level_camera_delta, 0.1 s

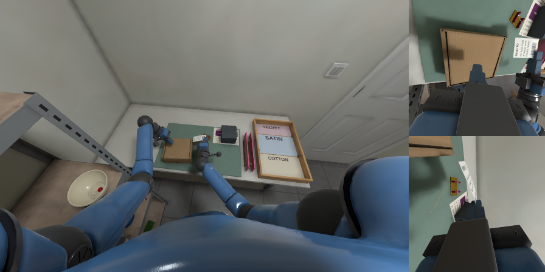R 10 751 500, 9 33 94, -12 -93 34, 0. L -215 745 475, 42 91 4, 91 -42 -8, 0. Base. Head -7 55. Camera 896, 0 82 57, 100 0 0

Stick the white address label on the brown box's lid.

R449501485502499497501 L500500500500500500503 B500500500 E500500
